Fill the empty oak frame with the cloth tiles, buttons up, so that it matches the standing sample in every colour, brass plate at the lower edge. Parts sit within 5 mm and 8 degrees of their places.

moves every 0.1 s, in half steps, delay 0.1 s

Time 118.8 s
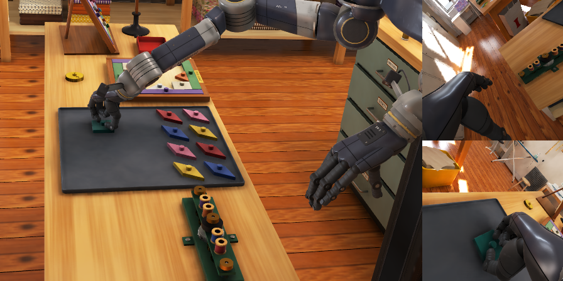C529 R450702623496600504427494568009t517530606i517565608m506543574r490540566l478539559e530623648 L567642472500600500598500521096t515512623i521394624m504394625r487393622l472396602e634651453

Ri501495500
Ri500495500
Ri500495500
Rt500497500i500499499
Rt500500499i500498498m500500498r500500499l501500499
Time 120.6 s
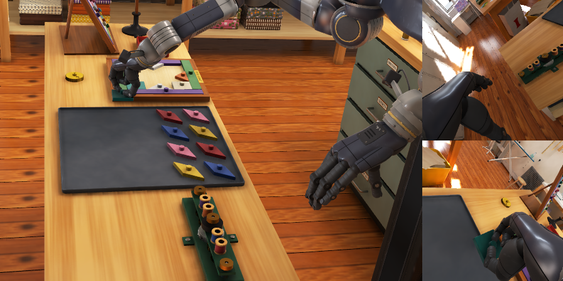C529 R461689649495600504427494568002t518534606i518559608m506544567r490541560l478540554e544611671 L567642472500600500598500521096t515512623i521394624m504394625r487393622l472396602e634651453

R543498595500502500500e558492551
R543498595e558490544
R542498594e561490541
R541498596e560496537
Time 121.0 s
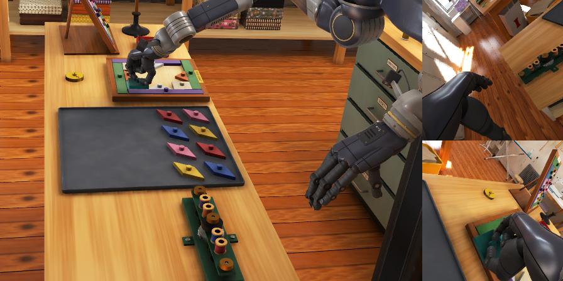C529 R470689670495600504428494569002t518534606i518559608m506544567r490541560l478540554e557609682 L567642472500600500598500521096t515512623i521394624m504394625r487393622l472396602e634651453

R543500595e558496532
R543500595e555496527
R542498594e553496523
R542498594e550500520
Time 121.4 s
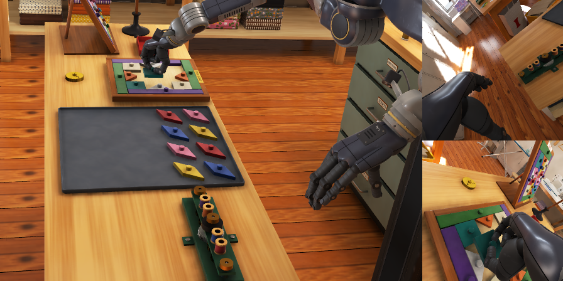C529 R479689691496600504428494569002t518534606i518559608m506544567r490541560l478540554e570608690 L567642472500600500598500521096t515512623i521394624m504394625r487393622l472396602e634651453

R543498595e547502516
R542500594e544502513
R541500588500502500500
R534508573
